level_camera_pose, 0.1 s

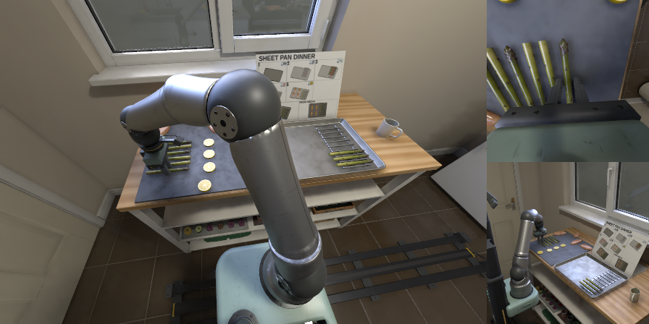R -286 492 368, 0 100 0, 12 0 -99, 23. Base. Head -8 51. Camera 518, 0 77 63, 100 0 0
R428623342500600500512500401023 B500500500 E500500

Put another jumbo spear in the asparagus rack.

R428624342500600500512500401023
